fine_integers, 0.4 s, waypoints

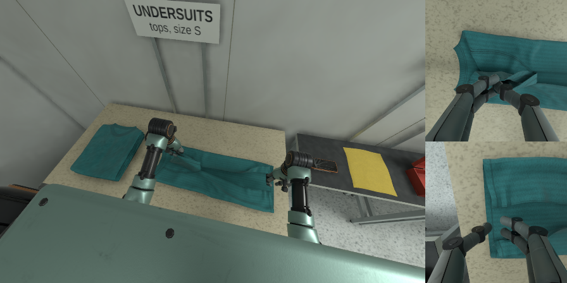R 404 -239 77, -6 4 -100, 0 100 4, 13, tips 0 -16 145, 12 15 146, -12 15 146. L 437 266 148, 10 0 -99, 0 -100 0, 0, tips 0 4 145, 12 -3 147, -12 -3 146. Base. Head 12 57. Camera 121 14 817, 53 11 -84, 20 -98 0
40441,-23906,7749,-1,-30813,-591,1349,0,-1571,14523,1151,1506,14630,-1152,1470,14624,43720,26589,14802,-31347,25,-1611,0,0,355,14520,1151,-280,14720,-1152,-257,14620,0,0,0,2019,10007

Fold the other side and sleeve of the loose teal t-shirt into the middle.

40395,-23946,7748,-1,-30904,-491,1406,0,-1601,14534,1151,1542,14642,-1151,1504,14636,38195,26582,16370,-31347,26,-1618,0,0,-2506,12553,1152,2284,13188,-1152,2037,13261,7,-4,-2,2016,10008
